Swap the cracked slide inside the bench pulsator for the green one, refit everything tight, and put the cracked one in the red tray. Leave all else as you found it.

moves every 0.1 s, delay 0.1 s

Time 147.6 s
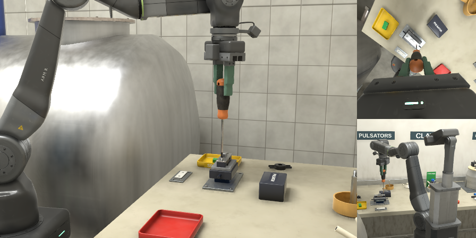C511 R527536513500600500550500414031e434471509

R499501500500455500500
R499501499500444500500
R499501499500442500500
R500501499500442500500
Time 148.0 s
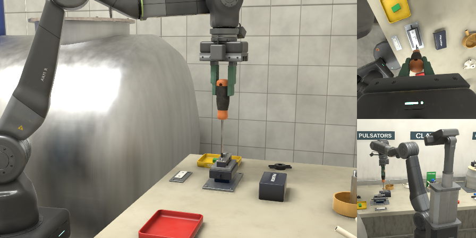C511 R527536513500600500592500460031e434471509

R500501499500442500500
R500501499500442500500
R500501499500442500500
R500501499500442500500
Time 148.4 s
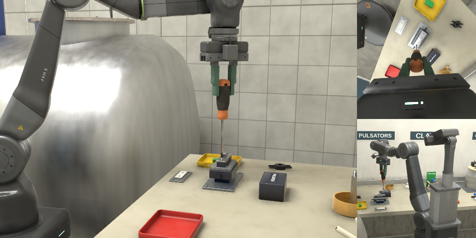C511 R527536513499600500590500543031e435471509

R500501499500442500500
R500501499500442500500
R500501500500442500500
R500501500500442499500
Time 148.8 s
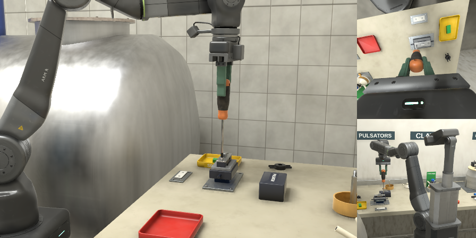C511 R527536513499600500527500596031e435471509

R500501500500442499500
R500501500500442499500
R500501500500441499500
R500501500500441499500
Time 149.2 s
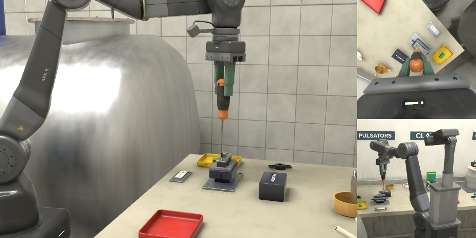C511 R527536514499600500445499583031e436472510

R500501500500442499500
R500501501500442499500
R500501501500442499500
R499501500500442499500
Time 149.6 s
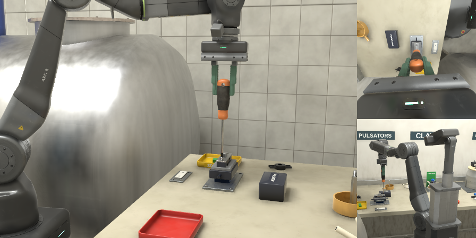C511 R527536514499600499400499502031e435472510

R499501500501446499500
R499501500501466499500
R500501500500487500500
hold
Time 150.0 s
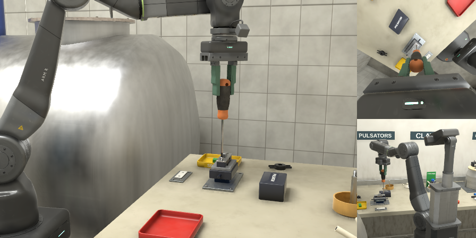C511 R527536514499600499412499453031e435471510

hold
R499499500
R499496500501503499500
R499496500500523499500
R500497500500545499500
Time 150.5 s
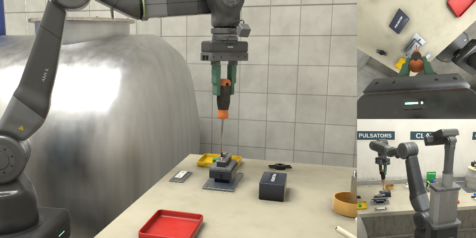C511 R527535514499600499409499458031e435471510

R500498499500555499500
R499499499500557500500
R499499499500557500500
R499499499500557500500
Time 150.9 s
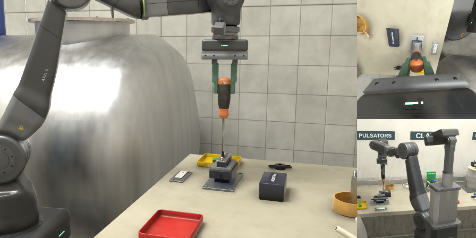C511 R527535514499600499407499537031e435471510

R499499499500557499500
R499499499500557499500
R498499499500557500500
R498499499500557500500
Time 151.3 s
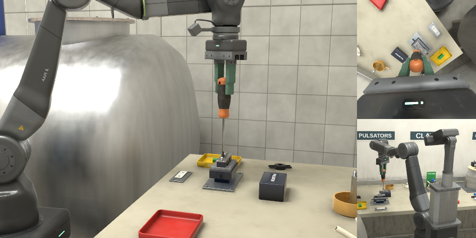C511 R528535514499600500457500590031e435471510

R498499499500557500500
R498499499500557500500
R498499499500557499500
R499499499500557499500
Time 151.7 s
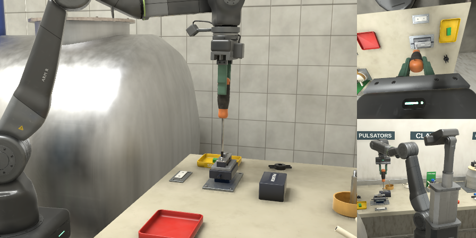C511 R527535513499600500540501592031e435471509

R498498500500557500500
R498499500500557500500
R498499500500557499500
R498499500500557499500
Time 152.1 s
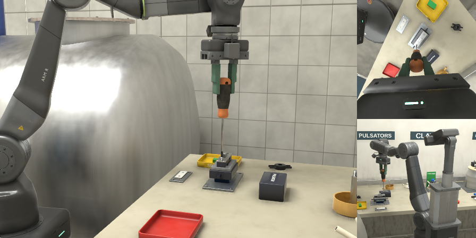C511 R527535513499600500595501530031e435471509

R498499500500557500500
R499499500500557500500
R499499500500557500500
R498499500500553499500
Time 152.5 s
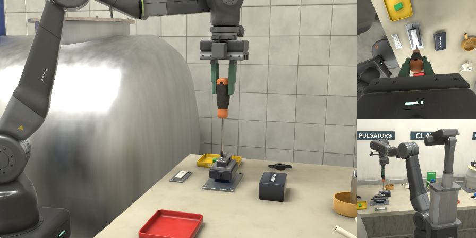C511 R527535513500600500579501439031e435471509

R498502500500533499500
R498504500500508500500
R500503500500478500500
R500501499500455500500
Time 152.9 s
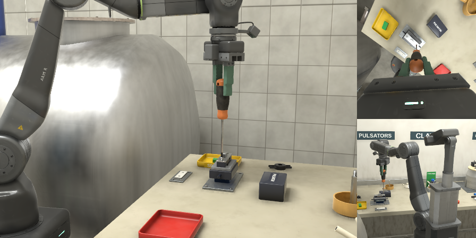C511 R527536514500600500550500414031e434471509

R500501499500445500500
R499501499500442500500
R500501499500442500500
R500501499500442500500
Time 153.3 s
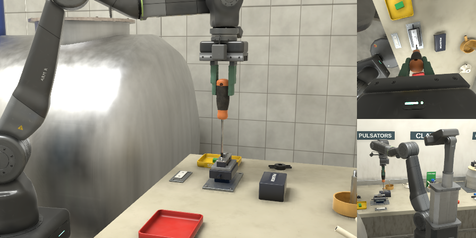C511 R527536513500600500595500470031e434471509

R500501499500442500500
R500501499500442500500
R500501499500442500500
R500501499500442500500
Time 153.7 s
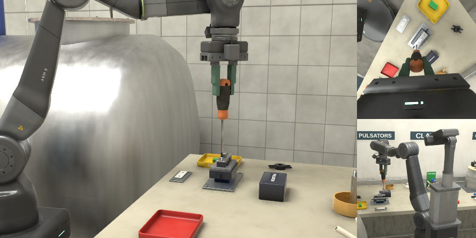C511 R527536513499600501585500552031e435471509

R500501499500442500500
R500501500500442500500
R500501500500441499500
R500501500500441499500
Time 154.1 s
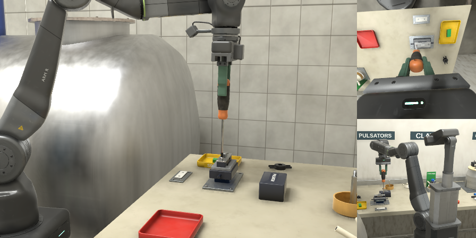C511 R527536513498600500506500600031e436472509

R500501500500442499500
R500501500500442499500
R500501500500442499500
R500501500500442499500
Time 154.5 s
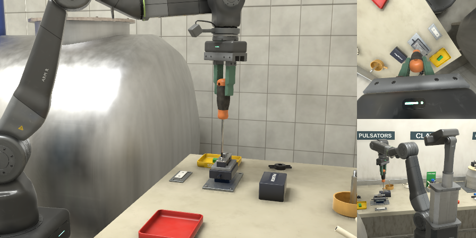C511 R527535514499600500436499577031e436472510

R500501500500442499500
R500501501500442499500
R499501501500442499500
R499501500501445499500
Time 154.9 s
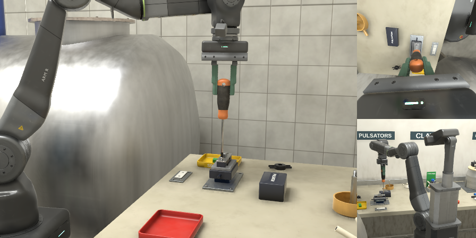C511 R527535514499600499400499491031e435471510

R499501500501465499500
hold
hold
hold
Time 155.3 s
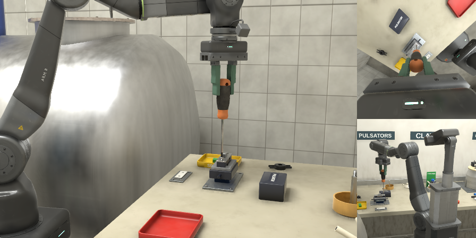C511 R527535514500600499412499453031e435471510

R500499500501499500500
R500496500501503500500
R500496500500523499500
R499497500500544499500
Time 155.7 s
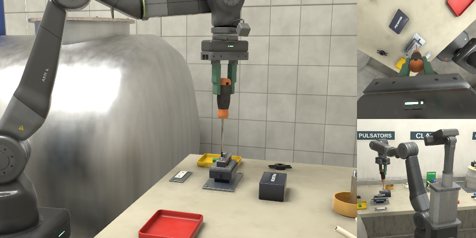C511 R527535514499600499409499458031e435471510

R499498499500555499500
R499499499500557500500
R499499499500557500500
R499499499500557500500
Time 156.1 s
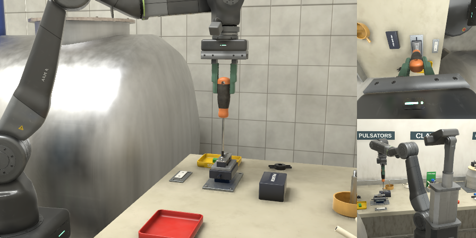C511 R527535514499600499407499537031e435471510

R499499499500557500500
R499499499500557500500
R499499499500557500500
R499499499500557499500
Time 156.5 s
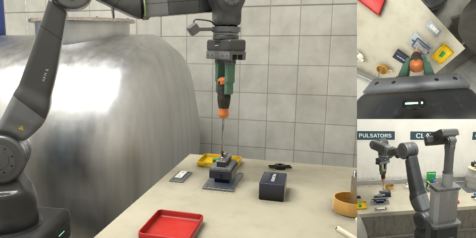C511 R527535514499600500467500594031e436472510

R498499499500557499500
R498499499500557500500
R498499499500557500500
R498499499500557500500
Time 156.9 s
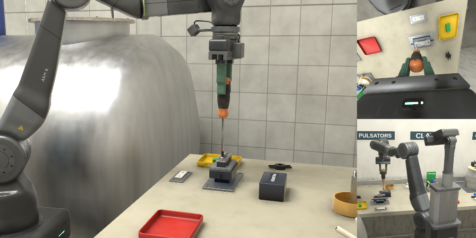C511 R527535513499600500550500587031e435471509

R498498500500557500500
R498499500500557500500
R498499500500557499500
R498499500500557499500
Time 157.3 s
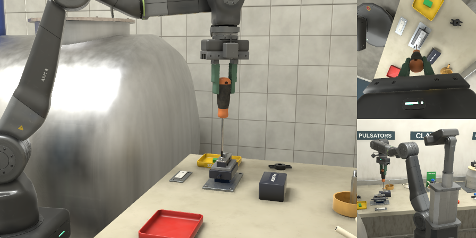C511 R527535513499600501598501520031e435471509

R498499500500557500500
R499499500500557500500
R499499500499557500500
R498499500500553500500
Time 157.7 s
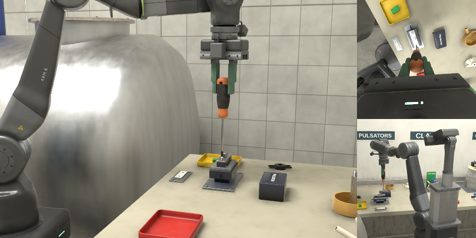C511 R527535513500600500579500439031e434471509

R498502500500533500500
R498504500500508500500
R499503500500478500500
R499501499500454500500
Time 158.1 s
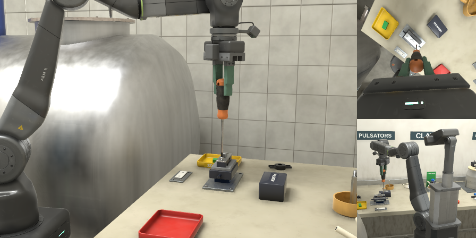C511 R527535514500600500554500416031e434471509

R500501499500443500500
R500501499500441500500
R500501499500441500500
R500501499500440500500
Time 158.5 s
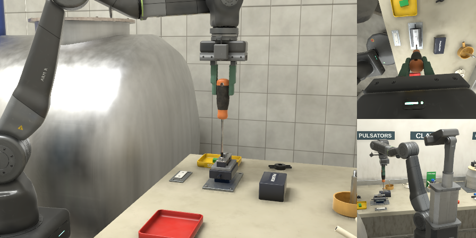C511 R527535513500600500598500482031e434471509

R500501499500440500500
R500501499500441500500
R500501499500441500500
R500501499500440500500
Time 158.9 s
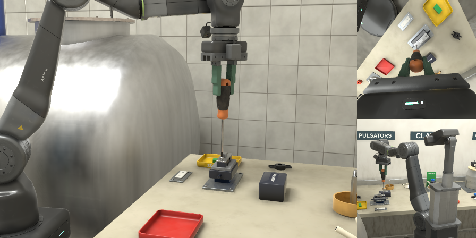C511 R527535513499600501577500564031e435471509

R500501500500440500500
R500501500500441500500
R500501500500441500500
R500501500500440499500
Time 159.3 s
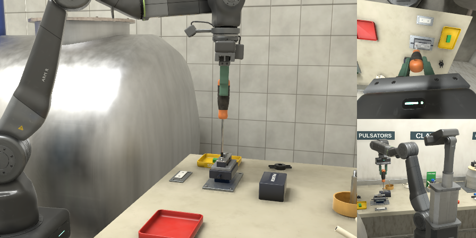C511 R527535513498600500500500600031e436472509

R500501500500440499500
R500501500500440499500
R500501500500441499500
R500501501500441499500
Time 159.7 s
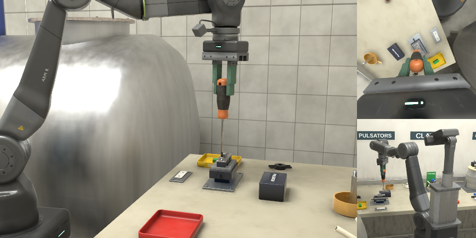C511 R527535514499600500422499563031e436472510

R500501501500440499500
R500501500500440499500
R499501500501441500500
R499501500501441500500
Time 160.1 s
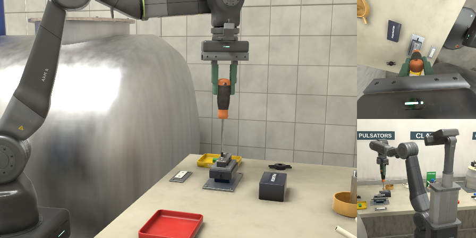C511 R527535514499600499402499481031e435471510

R499501500501440499500
R498501500501440499500
R499501500500441500500
R499501500500445500500
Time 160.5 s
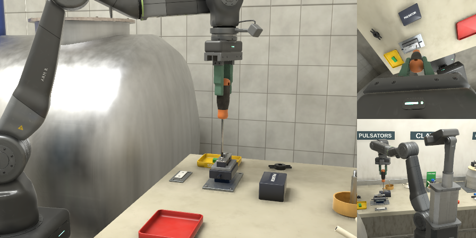C511 R527535514500600499452499412031e435471510

R499501500501465500500
R499501500501486500500
hold
hold
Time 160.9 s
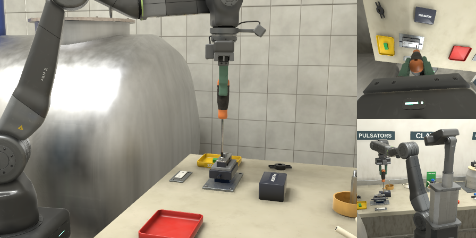C511 R527535514500600500492500400031e434471510

R499495500500505500500
R499490501500513500500
R500489503501527499500
R500492504501541498500
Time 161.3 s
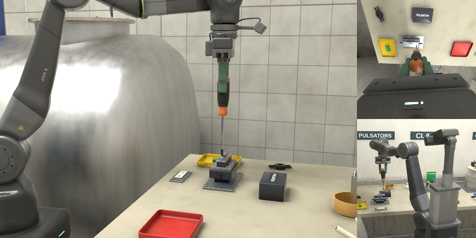C511 R527533514500600500478500403031e434471510

R501494504501551498500
R501495505501555499500
R500497505501555500500
R500498505501555500500
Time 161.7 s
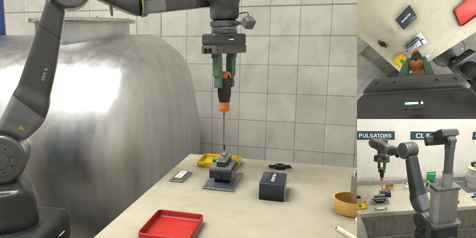C511 R528531516502600500416502445031e434471510

R500499504501556500500
R500499504501556500500
R500499504501556500500
R500499505502556500500
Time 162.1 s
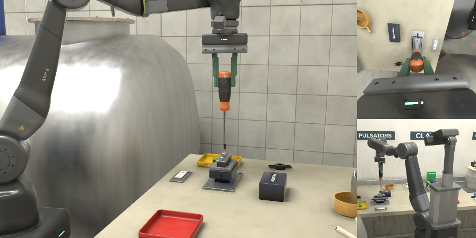C511 R528531518502600500403501525031e435471511

R500499505502556500500
R500499505501556500500
R500499505501556500500
R500499505501556500500
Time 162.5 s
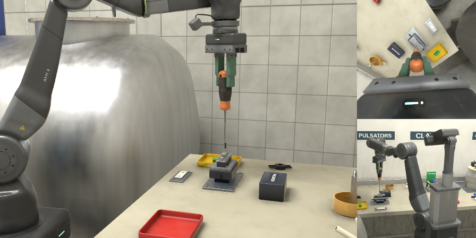C511 R529531521502600500454500589031e435472512

R501499504502556500500
R501499504502556500500
R500499504501556500500
R500499505501556500500
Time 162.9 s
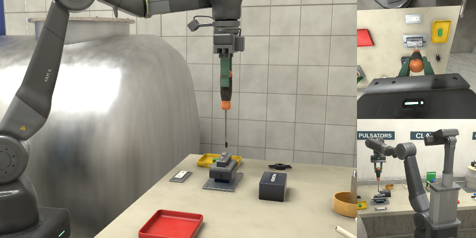C511 R530531523502600501536499593031e436472513

R500498505502556500500
R500498505502556500500
R500499504501556500500
R500499504501556500500
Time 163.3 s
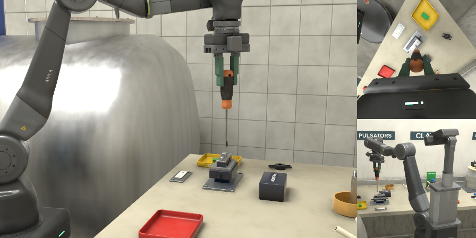C511 R530531525502600501597498526031e437473514

R500499505502556500500
R500500505502556500500
R500501504501553501500
R500502503500548501500
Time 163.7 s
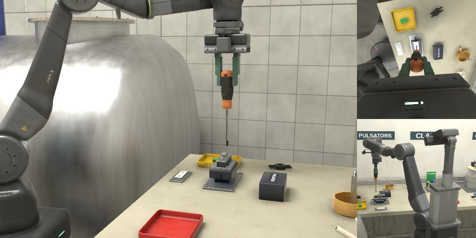C511 R531531527502600501589499455031e438473514

R500503503500537501500
R499502502500524500500
R499500500500512500500
hold
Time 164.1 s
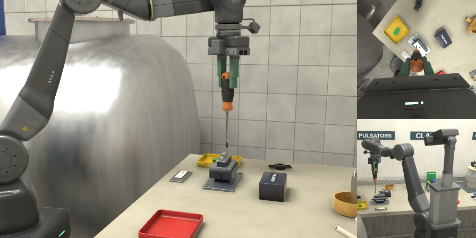C511 R531533529501600500558500418031e439474515

hold
R498499500500500500500
hold
R499499499
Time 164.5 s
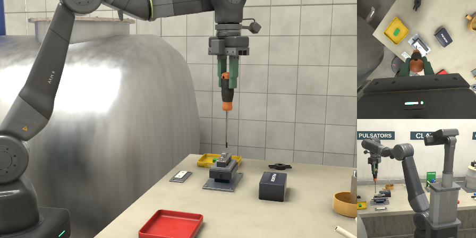C511 R531533529500600500557500418031e439474515

R500504499
R499509499
R499509500
R499507500500496500500
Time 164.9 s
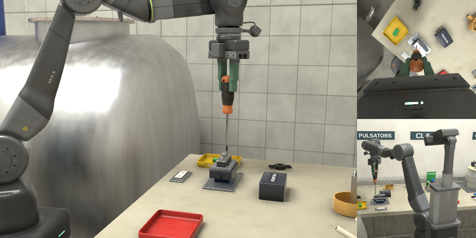C511 R531535529500600500557500418031e439474515

R499504499500477500500
R499502499501455500500
R499502499500445500500
R500502500500443500500
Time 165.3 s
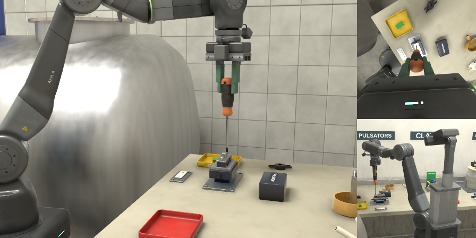C511 R531536528501600501587500450031e439474515

R500502500500442500500
R500501500500442500500
R499501500500442500500
R499501500500443500500
